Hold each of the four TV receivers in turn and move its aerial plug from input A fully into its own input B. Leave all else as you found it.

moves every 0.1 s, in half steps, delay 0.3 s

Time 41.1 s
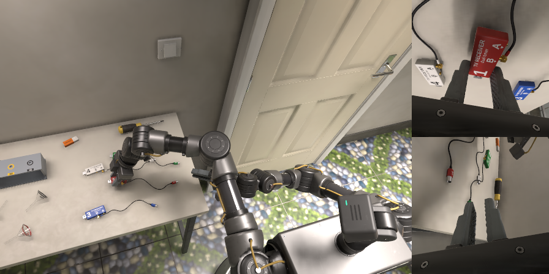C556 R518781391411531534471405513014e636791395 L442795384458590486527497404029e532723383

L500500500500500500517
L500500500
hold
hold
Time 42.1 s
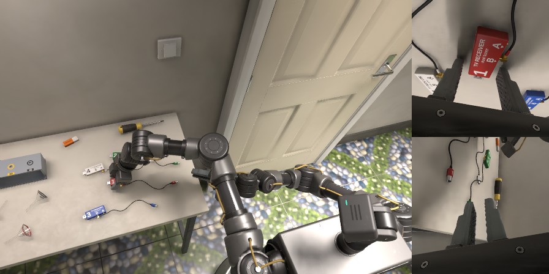C556 R518781390411531534471405513014e636791395 L441799384457590489523499403046e531726383

L433470549495476513500
L423494554495478511500
L434504547497484508500
L453502535501490506500
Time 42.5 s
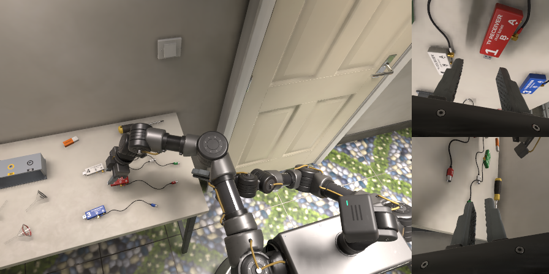C556 R518781390411531534471405513014e636791395 L436789387455588485531500405046e528722382

L478500520
L493498507502498502500
hold
hold
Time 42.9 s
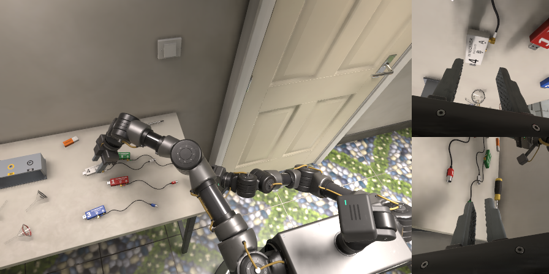C556 R518781390411531534471405513014e636791395 L423789397452584477543499410046e507723372

hold
L487514495
L473528489500498500500
L466540483500496500500
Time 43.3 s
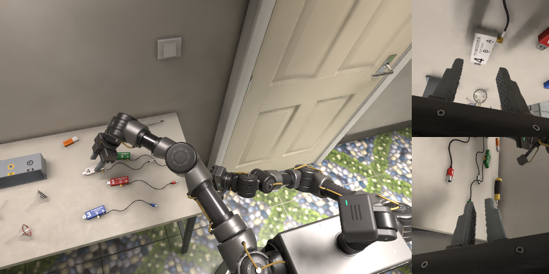C556 R518781390411531534471405513014e636791395 L423789397452584477543500410046e507723372

L468540485500496500500
L477534488
L483522492
L491512495
